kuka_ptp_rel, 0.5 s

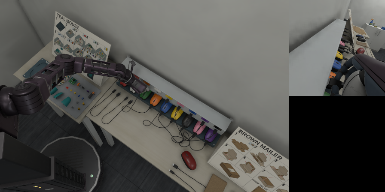R joints 57 12 108 82 -77 -34 60, 249 -631 136, 20 -35 -91, -81 -59 5, 4, tips 13 26 91, 15 50 92, 5 37 54, -8 34 50, -15 30 49. Torso joints 798. Base. Camera -347 -505 1293, 43 -9 -90, -17 -99 2

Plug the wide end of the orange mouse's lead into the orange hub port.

PTP_REL {A1 -0.15, A2 0.72, A3 -0.49, A4 -2.03, A5 -2.04, A6 -0.29, A7 2.45}
GRIP(0.0)
